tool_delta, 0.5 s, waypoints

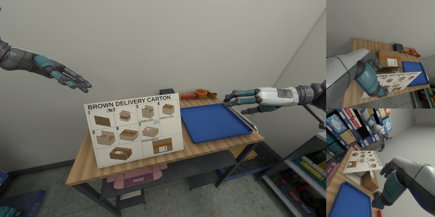R 320 286 373, -43 75 50, -88 -48 -4, 92, tips 21 2 153, 30 114 155, 6 114 154. L -307 177 366, 80 58 -15, 20 -49 -85, 73, tips 21 -11 153, 30 -105 155, 6 -105 154. Base. Camera 532, 0 61 79, 100 0 0

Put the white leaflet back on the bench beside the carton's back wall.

R500500500500500500499t500500500i500500500m500500500 L477505471500500500501t500500500i500500500m500500500 B500500500
